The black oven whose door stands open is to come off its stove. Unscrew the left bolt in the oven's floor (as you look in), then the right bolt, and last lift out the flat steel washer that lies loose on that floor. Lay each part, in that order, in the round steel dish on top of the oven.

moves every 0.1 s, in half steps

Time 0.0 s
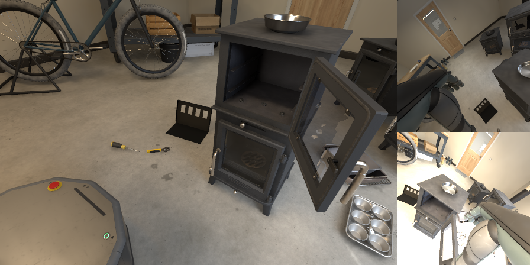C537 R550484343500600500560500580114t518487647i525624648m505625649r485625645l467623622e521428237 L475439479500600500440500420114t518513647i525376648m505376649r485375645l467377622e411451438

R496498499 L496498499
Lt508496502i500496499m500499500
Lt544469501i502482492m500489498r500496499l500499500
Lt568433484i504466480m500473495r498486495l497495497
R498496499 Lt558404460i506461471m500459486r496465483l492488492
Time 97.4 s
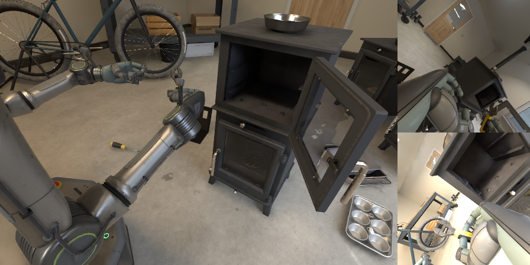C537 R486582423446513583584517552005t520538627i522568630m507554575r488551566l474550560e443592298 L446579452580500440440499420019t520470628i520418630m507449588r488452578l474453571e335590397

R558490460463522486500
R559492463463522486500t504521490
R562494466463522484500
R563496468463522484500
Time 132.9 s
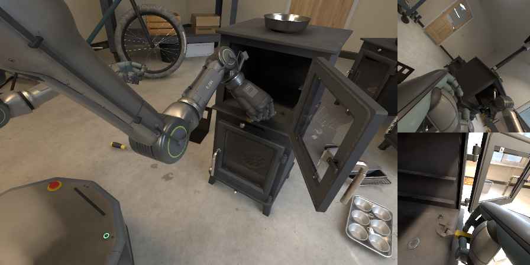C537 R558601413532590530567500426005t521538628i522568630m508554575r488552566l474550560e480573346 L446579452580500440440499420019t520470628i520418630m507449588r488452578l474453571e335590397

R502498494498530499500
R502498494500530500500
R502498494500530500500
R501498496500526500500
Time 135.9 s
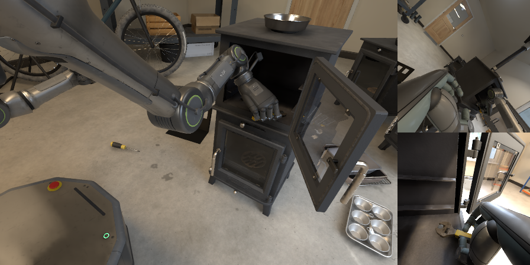C537 R567603415539590519545500411005t522538628i522568630m508554575r488552566l474550560e488561357 L446579452580500440440499420019t520470628i520418630m507449588r488452578l474453571e335590397

hold
R497498501
R498498499
hold
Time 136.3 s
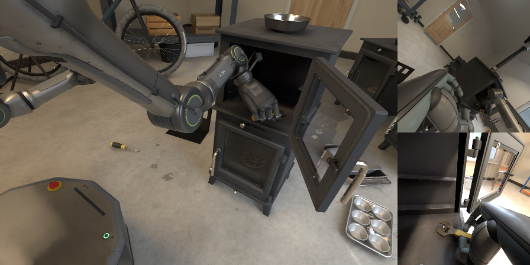C537 R567603416539590519545500411005t522538628i522568630m508554575r488552566l474550560e488561357 L446579452580500440440499420019t520470628i520418630m507449588r488452578l474453571e335590397

R499498497
R500498496
R501500496
hold
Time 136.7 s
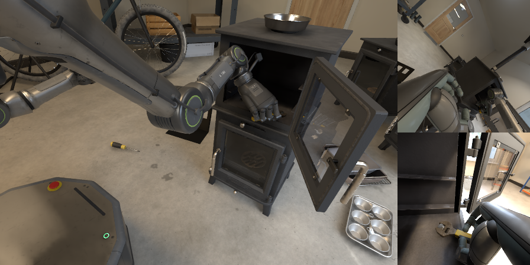C537 R567603415539590519545500411005t522538628i522568630m508554575r488552566l474550560e488562357 L446579452580500440440499420019t520470628i520418630m507449588r488452578l474453571e335590397

Rt501523488i505478484
hold
hold
hold
R502496501
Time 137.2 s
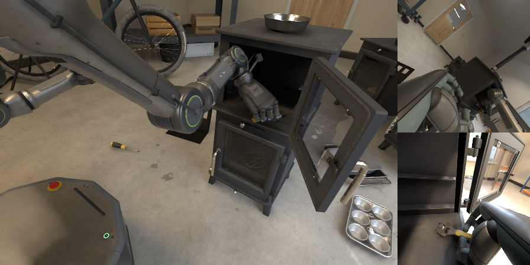C537 R567604415539590519545500411005t521538628i522568630m508554575r488552566l474550560e488562357 L446579452580500440440499420019t520470628i520418630m507449588r488452578l474453571e335590397

R504496501
R506496502
R504498501
hold
R498498499
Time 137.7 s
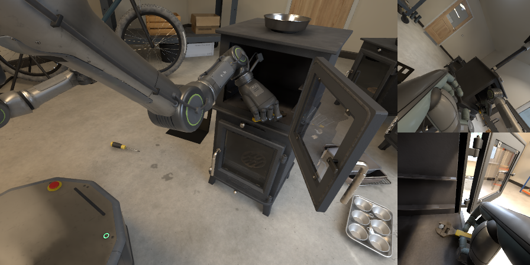C537 R567604415539590519544500410005t521538628i522568630m508554575r488552566l474550560e488561357 L446579452580500440440499420019t520470628i520418630m507449588r488452578l474453571e335590397

hold
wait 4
Rt501514493i503486491
Rt500502499i500497499
Rt500499500i499500500
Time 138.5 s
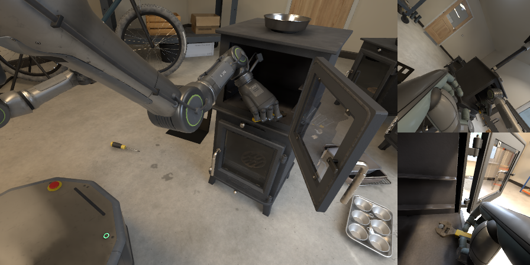C537 R567604415539590519545500410005t521538628i522568630m508554575r488552566l474550560e488561357 L446579452580500440440499420019t520470628i520418630m507449588r488452578l474453571e335590397

Ri500501500
Rt500499500i500501500
Rt500499500i500501500
Rt500495500i499504500
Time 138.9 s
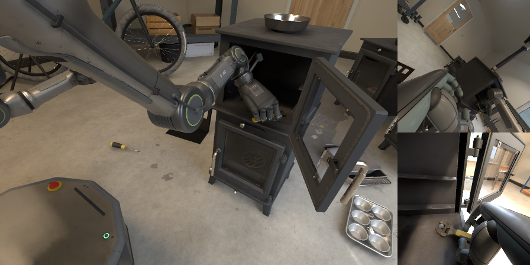C537 R567604415539590519545500411008t521536628i522570630m508554575r488552566l474550560e488561357 L446579452580500440440499420019t520470628i520418630m507449588r488452578l474453571e335590397

Rt500492501i499511499m500498505r500500503l500499502
Rt499494500i499509499m500499507r500497506l501497507
Rt499499499m500500507r500497508l501498504
Rt500502499m500500507r500498504l501497504
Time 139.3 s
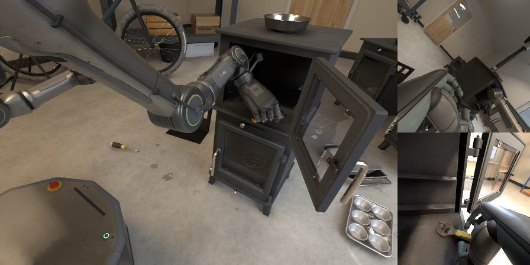C537 R567604415539590519545500411019t520529628i520580629m508553581r488549572l474547565e488561357 L446579452580500440440499420019t520470628i520418630m507449588r488452578l474453571e335590397

Rm500499506r500500502l501499503
Rm500499505r500500502l501499503
Rt500501500
Rr500500502l500500502
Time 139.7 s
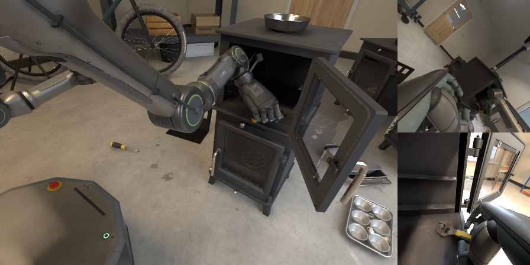C537 R567604415539590519545500411017t521531628i520580629m508552588r488549576l475546569e488561357 L446579452580500440440499420019t520470628i520418630m507449588r488452578l474453571e335590397

Rr500500502
Ri500499500r500499503l500501502
R497484497500498500500t500501500r500499502
R493468495500494500500t500506498i501494498m500500498r500499499l501501499
R488464498498484499500t500502500i500498500m499500500r500499500l501500500
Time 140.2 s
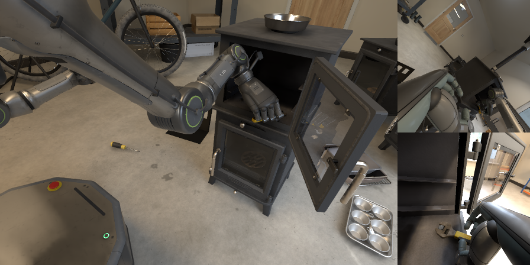C537 R567601415539590520546500411012t521535627i521577628m508552587r488548578l475547570e488562357 L446579452580500440440499420019t520470628i520418630m507449588r488452578l474453571e335590397

R484474503496472499500t500504499i501496499m500500499r500500499l500500499
R481486510494462498500t500498501i500502501m500500501r500500501l500500501
R481494512494454498500m500500501
R479494516493450497500t500498501
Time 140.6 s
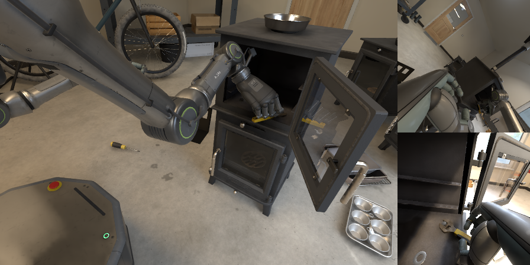C537 R564599417534591525563497423013t521534628i521578629m508552588r488548579l474546571e485566353 L446579452580500440440499420019t520470628i520418630m507449588r488452578l474453571e335590397

R477496515493448497500
R477494515493448497500
R479494516494450498500
R479494516494450498500
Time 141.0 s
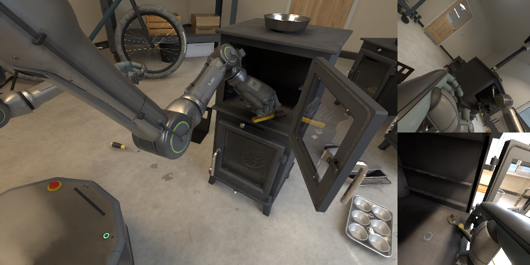C537 R560598420528591530582493444013t521534628i521578629m507552588r488548579l474547571e481571347 L446579452580500440440499420019t520470628i520418630m507449588r488452578l474453571e335590397

R479494516494448498500
R479496516494448498500
R479494516494448498500
R480496518494448498500
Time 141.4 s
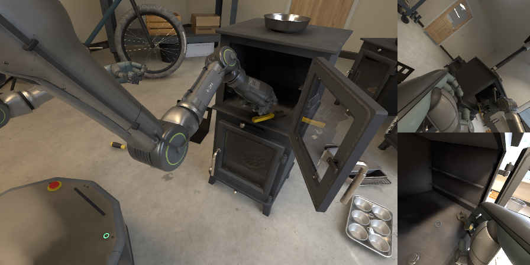C537 R557598423519592533595491470013t521534628i521578629m507552588r488548579l474547571e479575341 L446579452580500440440499420019t520470628i520418630m507449588r488452578l474453571e335590397

R480494518493448497500
R483496521494450498500
R485496522494452498500
R488498525494452498500
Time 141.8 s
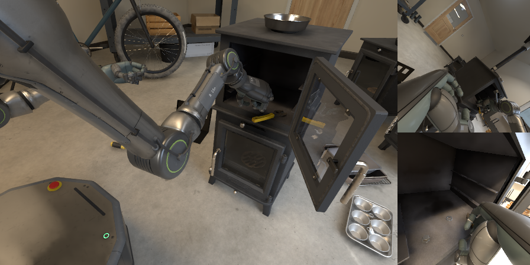C537 R554598426511594533599489497013t521534628i521578629m507552588r488548579l474547571e480576337 L446579452580500440440499420019t520470628i520418630m507449588r488452578l474453571e335590397

R489498528494452498500
R491500529494452498500
R492500531494454498500
R493498529494454498500
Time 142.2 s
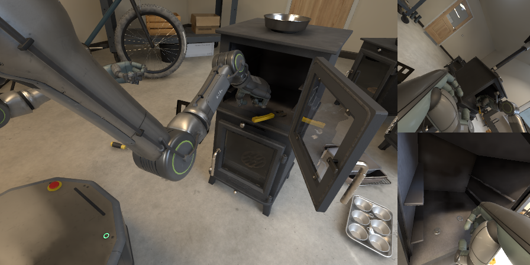C537 R552598431504595531597488523013t521534628i521578629m507552588r488548579l474547571e483575335 L446579452580500440440499420019t520470628i520418630m507449588r488452578l474453571e335590397

R492498531494454498500
R492498531494452500500
R492498531494452500500
R492498531496452500500
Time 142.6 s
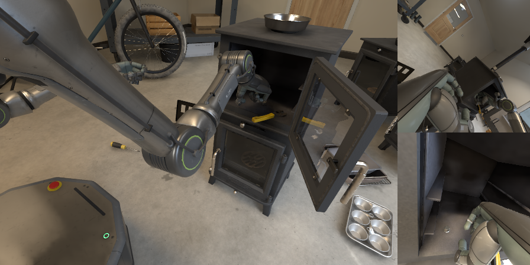C537 R550599436497596528587489548013t521534628i521578629m507552588r488548579l474547571e488573335 L446579452580500440440499420019t520470628i520418630m507449588r488452578l474453571e335590397

R491500531496454500500
R492498531496454499500
R491500531494454498500
R492500533494458498500
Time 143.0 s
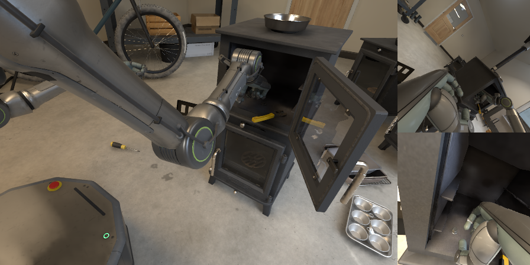C537 R549599441491597523572490569013t521534628i521578629m507552588r488548579l474547571e493569337 L446579452580500440440499420019t520470628i520418630m507449588r488452578l474453571e335590397

R494500534496464499500
R495504536496474500500
R498506538
R499506530500492500500
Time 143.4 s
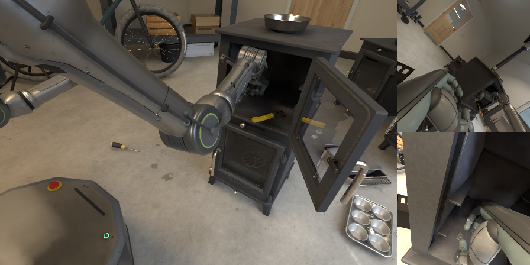C537 R548600447488597519561492579013t521534628i521578629m507552588r488548579l474547571e497565342 L446579452580500440440499420019t520470628i520418630m507449588r488452578l474453571e335590397

hold
hold
R499498502
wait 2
R497504501500502500500
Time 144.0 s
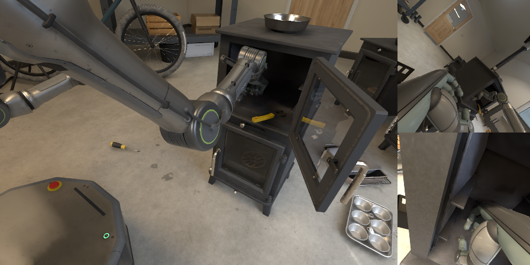C537 R548601448488597520560491579013t521534628i521578629m507552588r488548579l474547571e497564344 L446579452580500440440499420019t520470628i520418630m507449588r488452578l474453571e335590397

R496508500498502499500
R496510500
R496506499
hold
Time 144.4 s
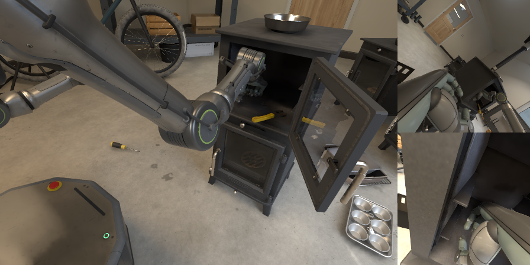C537 R548602449488598519561492579013t521534628i521578629m507552588r488548579l474547571e496564345 L446579452580500440440499420019t520470628i520418630m507449588r488452578l474453571e335590397

hold
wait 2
R498502499
R498506499
R498510499
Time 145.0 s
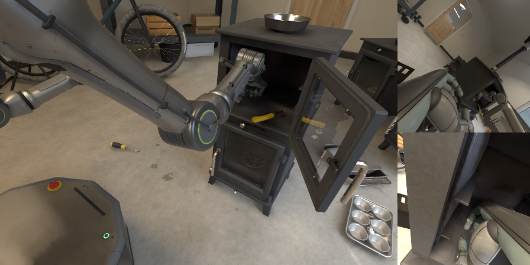C537 R548603448488598519561492579013t521534628i521578629m507552588r488548579l474547571e496564345 L446579452580500440440499420019t520470628i520418630m507449588r488452578l474453571e335590397

R498510499
R498510499
R500510500
R500514500
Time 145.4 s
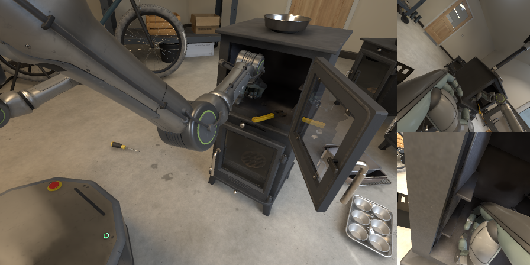C537 R548604448488598519561492579013t521534627i521578629m507552588r488548579l474547571e496564345 L446579452580500440440499420019t520470628i520418630m507449588r488452578l474453571e335590397

R500498500
hold
Rt499499502
R499496497
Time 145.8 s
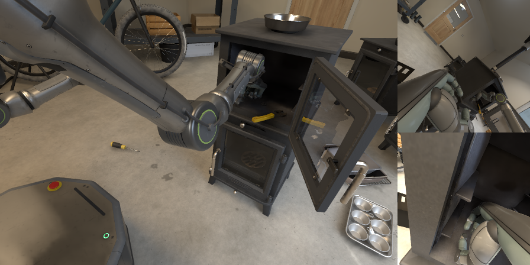C537 R548604449488598519561492579013t521534628i521578629m507552588r488548579l474547571e496564345 L446579452580500440440499420019t520470628i520418630m507449588r488452578l474453571e335590397

Rt499499501
R499498497
R499498497503506499500
R499498497503518499500
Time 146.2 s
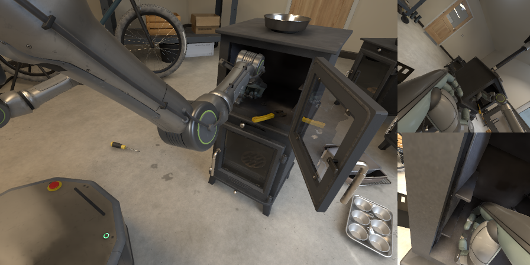C537 R548604448489598519562492578013t520534628i521578629m507552588r488548579l474547571e496564345 L446579452580500440440499420019t520470628i520418630m507449588r488452578l474453571e335590397

R497496497503528499500
R497496497503534499500t500498501
R497496497501530498500
R499496497501520498500t500499500
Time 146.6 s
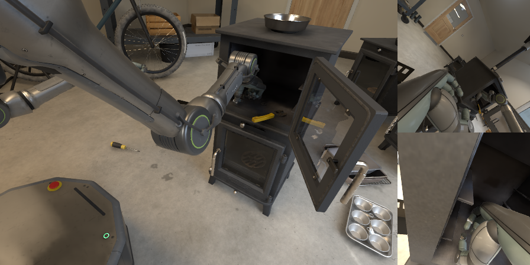C537 R548604448492597522573491568014t520533629i521578629m507552588r488548579l474547571e492567345 L446579452580500440440499420019t520470628i520418630m507449588r488452578l474453571e335590397

hold
Rt500500499
Rt501501499
hold
Rt501502500i500499500
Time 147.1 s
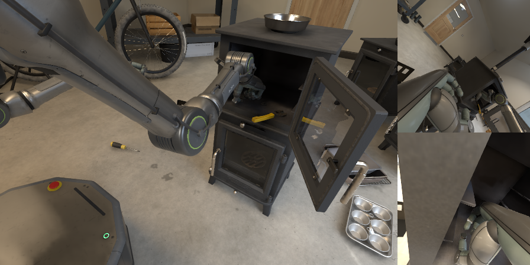C537 R548604448494597522576490564014t521533628i521578629m507552588r488548579l474547571e490567345 L446579452580500440440499420019t520470628i520418630m507449588r488452578l474453571e335590397

Rt500505500i500495500
hold
Ri500495500
Ri501495500
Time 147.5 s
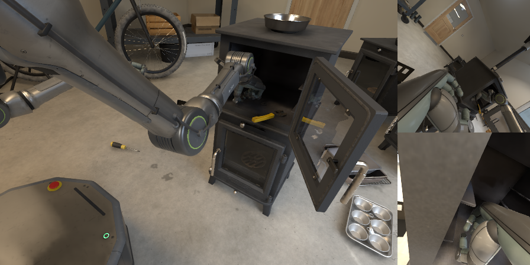C537 R548604448494597522576490564006t521538628i521573630m507552588r488548579l474547571e490567345 L446579452580500440440499420019t520470628i520418630m507449588r488452578l474453571e335590397

Rt500501500i501495500
Rt500502500i501495500
Rt500503500i500495500
Rt500504500i499500500
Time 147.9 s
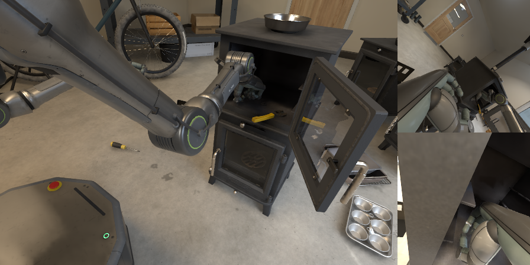C537 R548604448494597522576490564002t521540628i522569630m507552588r488548579l474547571e490567345 L446579452580500440440499420019t520470628i520418630m507449588r488452578l474453571e335590397

Rt500501500
Rt500503498i501495497m500500499r500500499l501500499
Rm500500498r500500498l501500498
Rm500500497r500501497
hold
Ri501496499l500500499
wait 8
R498500499500486500500
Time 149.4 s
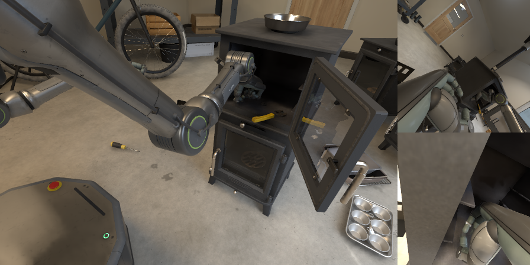C537 R548604448494597522576490564002t521540628i522568630m508552585r488548576l475547568e490567345 L446579452580500440440499420019t520470628i520418630m507449588r488452578l474453571e335590397

R500500500500472500500
R499502502499460502500
R499502502497454501500
R499502502497454501500t500505498i500495498m500500499r500500499l500501499
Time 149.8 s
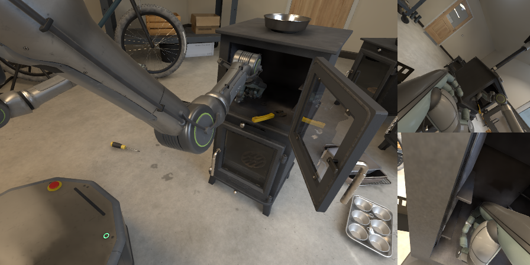C537 R548604448490597520564491577002t521540627i522568630m508552585r488548576l475547568e495565344 L446579452580500440440499420019t520470628i520418630m507449588r488452578l474453571e335590397

R500502500499456502500
R500500500500468500500t501506498i501494497m500500498r500500498
hold
Rt500507497i501493496l501500499
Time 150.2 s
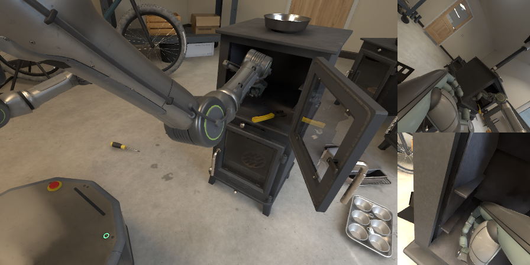C537 R548604448486598517548492588001t522540627i522568630m508552583r488548574l474548567e499561345 L446579452580500440440499420019t520470628i520418630m507449588r488452578l474453571e335590397

hold
Rt500508497i502491496m500500499
hold
Rt500504499i501495498
Rt500500499i499500500m500500501
Rt500499500i499501500
Rt500499500i499502500
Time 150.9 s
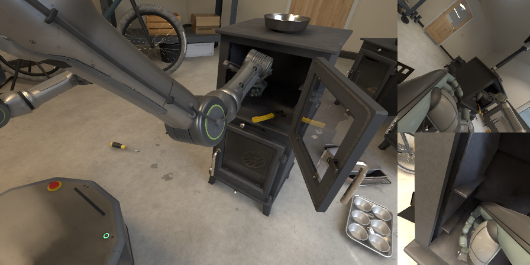C537 R548604448486598517547492588002t522540627i522568630m508552583r488548574l475548567e500561345 L446579452580500440440499420019t520470628i520418630m507449588r488452578l474453571e335590397

Rt500498500
Rt500498500i500502499
Rt500496500i500504499
Rr500500501l500500501
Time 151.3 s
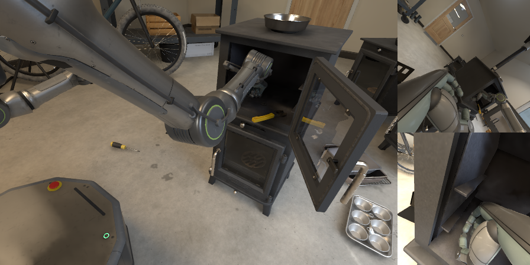C537 R548604448486598517547492588006t522538627i522571629m508552583r488548574l475548567e499561345 L446579452580500440440499420019t520470628i520418630m507449588r488452578l474453571e335590397

Rt500498500i499504500m500500501
Rt499501501m500500503r500500502l500500502
Rr500500502l500500502
Rm500500503r500500502l500500502
Rm500500502r500500502
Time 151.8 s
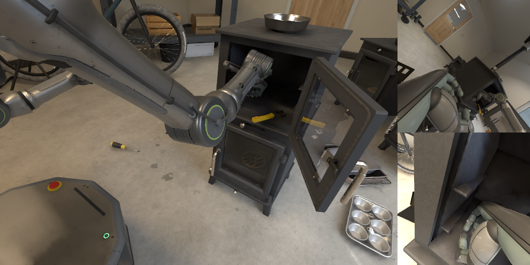C537 R548604448486598517547492588008t521537628i521575630m508552587r488548576l474547569e499561345 L446579452580500440440499420019t520470628i520418630m507449588r488452578l474453571e335590397

Rm500500502r500500502l500499501
hold
Rl501499501
hold
R498498499502508501500
R498496499502518501500
R499496497502526501500
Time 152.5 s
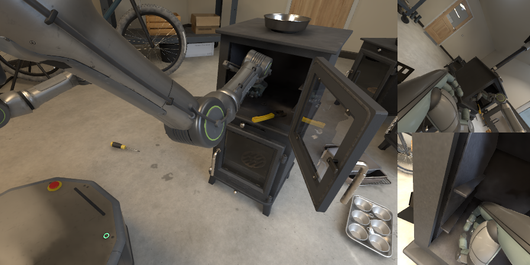C537 R548604448486597518550492586008t521537628i521575630m508551588r488548578l475546571e499562344 L446579452580500440440499420019t520470628i520418630m507449588r488452578l474453571e335590397

R499496497502528501500
R499496497500522500500
hold
hold
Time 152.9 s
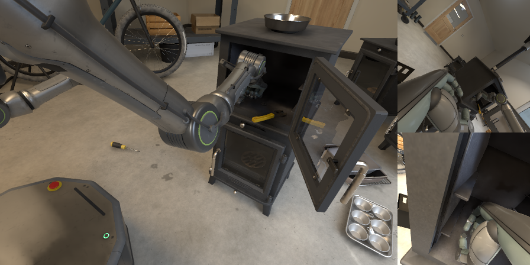C537 R548604448488597520560491579008t521537628i521575630m508551588r488548578l475546571e496564344 L446579452580500440440499420019t520470628i520418630m507449588r488452578l474453571e335590397

hold
hold
Rt500501500i500498500
Rt500504500i501495500
hold
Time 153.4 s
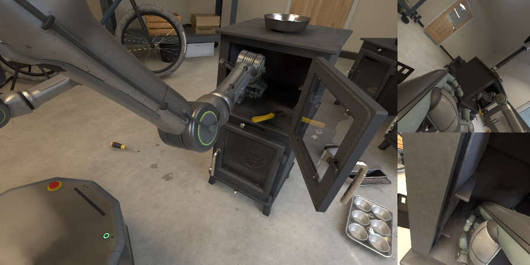C537 R548604448488597520561491579006t521538628i521573630m508551588r488548578l475546571e496564344 L446579452580500440440499420019t520470628i520418630m507449588r488452578l474453571e335590397

Rt500503500i501495500
Rt500498500i500495500
Ri500495500
Rt500499500i500499500
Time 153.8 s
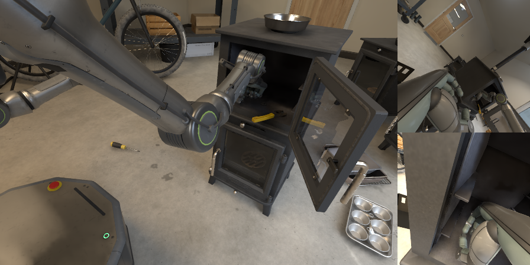C537 R548604448488597520561491579003t521538628i522567630m508552588r488548578l475546571e496564344 L446579452580500440440499420019t520470628i520418630m507449588r488452578l474453571e335590397

Rt500503499i500498498m500500499l500500499
Rt500505498i500497497m500500497r500500497l500501497
R498498499t500504498i500498498m500500496l501500497
Rt500503499i500497499m500500496r500500496l501501497
Rm500500496r500500497l500501497
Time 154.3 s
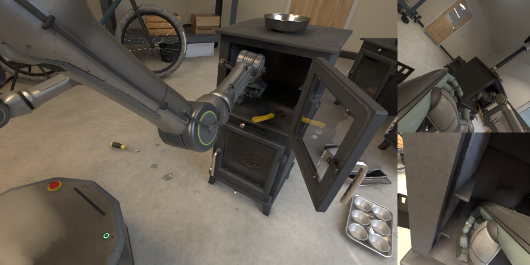C537 R548604448488597520561492579002t521540628i522568630m508552583r489548574l475547567e496564344 L446579452580500440440499420019t520470628i520418630m507449588r488452578l474453571e335590397

Rm500500496r500500497
Rm500500497r500501497l500501498
Rm500501497l500501498
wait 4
Ri501496498r499501499
hold
hold
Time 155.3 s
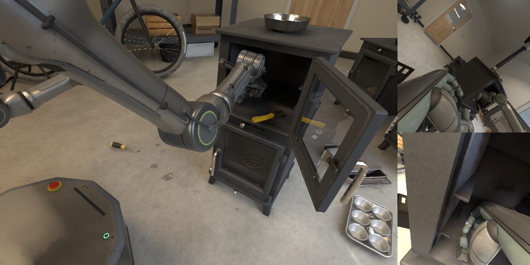C537 R548604448488597520561492579002t521540628i522568630m508553579r488550570l474549564e496564344 L446579452580500440440499420019t520470628i520418630m507449588r488452578l474453571e335590397

hold
Ri501497498m500500502r500500501l500500501
Rt500497500i500504500m500500503r500499503l500500502
Ri500505500m500500504l500499503
Rm500500503r500500503l501499503
Rt501498500i499502500m500500503r500500503
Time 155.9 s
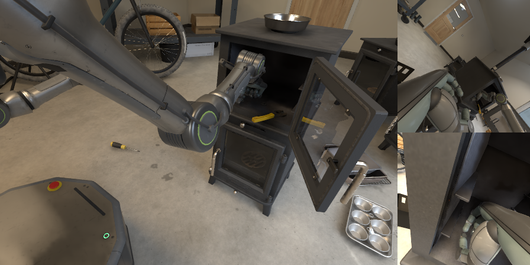C537 R548604448488597520561492579007t520538628i522572630m508553583r488549573l474548567e496564344 L446579452580500440440499420019t520470628i520418630m507449588r488452578l474453571e335590397

Rl501500502
Rt501500500i499499500m500500502r500500502
Rt501503499i501496499
Rt501508498i502491498r500500501l500500501
Rt501511497i502489497m500500501r500500501
